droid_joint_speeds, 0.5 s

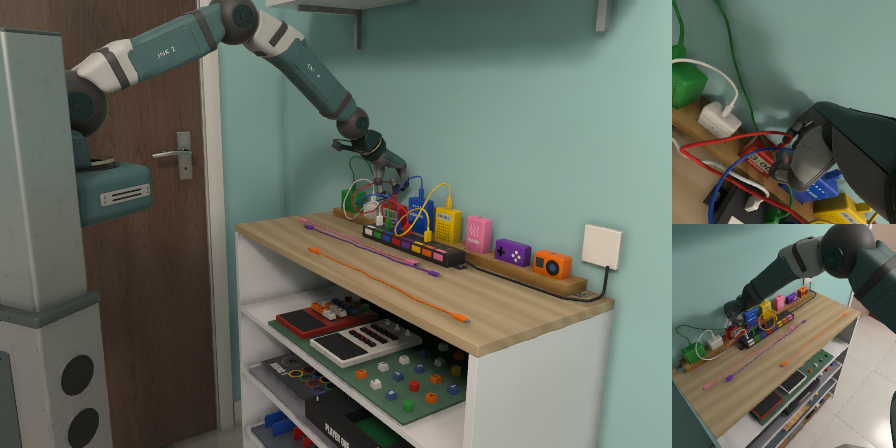R joints 31 56 76 4 0, 693 -367 94, 11 -7 -99, 85 -52 13, 6, tips 18 32 107, 18 62 107, 6 44 74. Torso joints 712. Base. Camera -671 -816 376, 89 39 -24, 41 -91 1

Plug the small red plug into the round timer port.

[0.02, -0.07, 0.02, 0.05, -0.01, 0.94, 0.000, 0.000, 0.000, 0.000, 0.000, 0.000, 0.000, 0.000, 0.000, 0.000, 0.000, 0.000, 0.000]
